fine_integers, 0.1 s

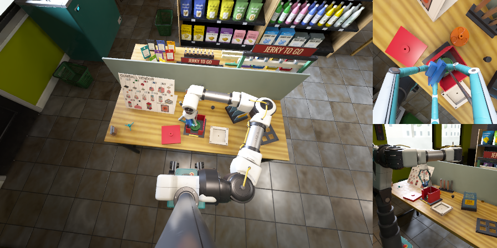R 443 -8 189, 6 1 -100, 24 -97 0, 46, tips 0 -26 198, 27 16 199, -27 16 199. Base. Camera 58 -4 1127, 36 1 -93, 3 -100 0
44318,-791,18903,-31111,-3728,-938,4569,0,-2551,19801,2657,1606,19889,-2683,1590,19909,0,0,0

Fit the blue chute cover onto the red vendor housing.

42908,-2081,18645,-30208,-9445,-1245,3090,0,-212,19061,-883,-313,18492,916,-311,18509,-12,7,0
